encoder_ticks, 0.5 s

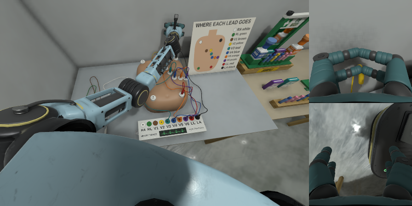R joints -43 7 0 58 -163 19 75, -51 -291 428, -5 0 -100, -5 100 0, 112, tips 19 -66 131, 19 66 131, -19 66 131, -19 -66 131. L joints 51 -14 -4 47 -65 -28 149, 806 143 1013, 97 20 -11, 20 -98 0, 0, tips 19 2 108, 19 -7 111, -19 -4 106, -19 9 105. Torso joints 677. Base. Head 20 62. Camera 112 21 1358, 44 16 -88, 33 -94 0
1557,2123,2052,2713,189,2259,2903,112,19,-66,131,19,66,131,-19,66,131,-19,-66,131,2627,1892,1998,2577,1311,1726,3746,0,19,2,108,19,-7,111,-19,-4,106,-19,9,105,677,0,0,2048,2270,2753

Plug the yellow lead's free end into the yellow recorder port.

1557,2123,2052,2713,188,2259,2903,112,19,-66,131,19,66,131,-19,66,131,-19,-66,131,2644,1885,2001,2571,1322,1717,3730,0,19,-13,95,19,16,86,-19,11,90,-19,-6,92,677,0,0,2048,2269,2753
